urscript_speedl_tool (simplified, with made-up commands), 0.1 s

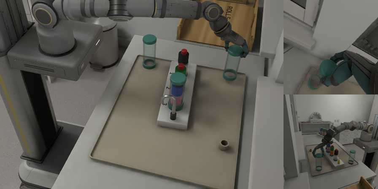R 360 814 1063, 13 97 23, 87 0 -50, 47, tips 13 10 105, 21 69 105, 5 69 105. Base. Camera 969, 0 70 71, 100 0 0

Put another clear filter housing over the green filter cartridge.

speedl(in_tool([-0.082, -0.113, -0.185, 0.13, 0.00, -0.49]), a=5)
rq_move(154)
set_thumb([0.000, 0.000, 0.000])
set_index([0.000, 0.000, 0.000])
set_middle([0.000, 0.000, 0.000])
set_base([0.000, 0.000, 0.00])
